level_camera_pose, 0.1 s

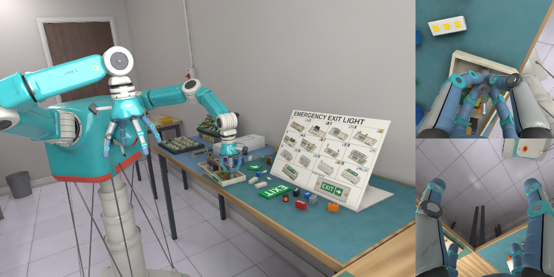R -215 175 694, 1 100 1, 80 -1 60, 126, tips 0 -73 123, 72 0 123, 0 72 123, -72 0 123. L 53 431 1108, 0 100 1, -6 1 -100, 11, tips 0 11 122, 12 0 123, 0 -14 122, -12 0 123. Base. Camera 486, -3 25 97, 99 11 0
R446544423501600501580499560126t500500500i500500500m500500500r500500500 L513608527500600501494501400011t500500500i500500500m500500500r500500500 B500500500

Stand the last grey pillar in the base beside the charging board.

L513608527500600501494501400000t500498499i496499498m500505498r504499498
